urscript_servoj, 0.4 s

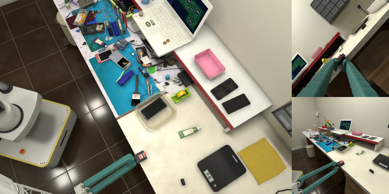R joints 30 43 118 -80 -82 74, 960 -56 3, 66 75 -7, 38 -41 -83, 18. Torso joints 164. Camera 1048 -115 1179, -8 35 -93, 96 27 1
servoj([0.5226, 0.7591, 2.0644, -1.4039, -1.4388, 1.2939])
rq_move(231)
set_torso([0.164])

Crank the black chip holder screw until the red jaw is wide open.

servoj([0.5262, 0.8016, 2.0485, -1.4026, -1.5277, 1.9443])
